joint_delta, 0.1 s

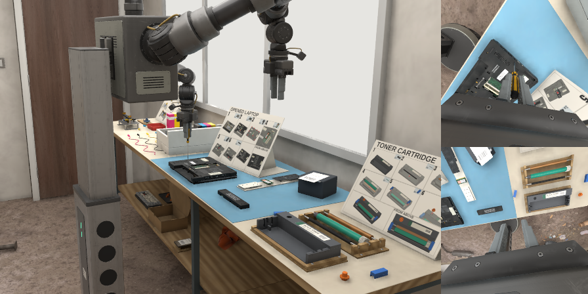R joints 128 40 -123 123 -69 20 -12, 449 -290 1241, 0 0 -100, -1 -100 0, 30. L joints 71 59 -98 93 -66 -11 59, 454 456 958, 0 0 -100, 89 45 0, 14. Torso joints 931. Base. Camera -498 -1609 1457, 47 85 -24, 88 -48 0

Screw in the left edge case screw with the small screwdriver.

R502500501499499502499500 L483502531494486500790486 T499 B500500500
